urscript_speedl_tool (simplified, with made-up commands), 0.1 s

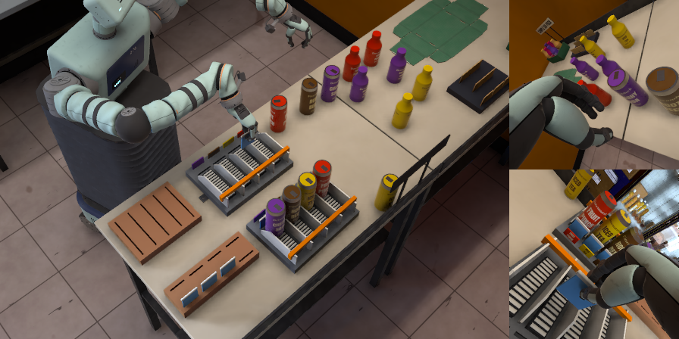R -19 1361 1061, 0 100 0, 67 0 -74, 0, tips 13 34 104, 19 46 105, 3 46 104. L 139 1299 1377, 0 100 0, -100 0 -6, 23, tips 13 -22 104, 20 -57 105, 5 -57 105. Base. Camera 1511, 0 82 57, 100 0 0

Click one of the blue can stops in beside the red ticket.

right: speedl(in_tool([0.140, -0.153, 0.039, 0.00, 0.00, 0.00]), a=5)
right: rq_move(255)
right: set_thumb([0.000, 0.000, 0.000])
right: set_index([0.000, 0.000, 0.000])
right: set_middle([0.000, 0.000, 0.000])
left: speedl(in_tool([0.000, 0.000, 0.000, 0.00, 0.00, 0.00]), a=5)
left: rq_move(183)
left: set_thumb([0.000, 0.000, 0.000])
left: set_index([0.000, 0.000, 0.000])
left: set_middle([0.000, 0.000, 0.000])
set_base([0.000, 0.000, 0.00])
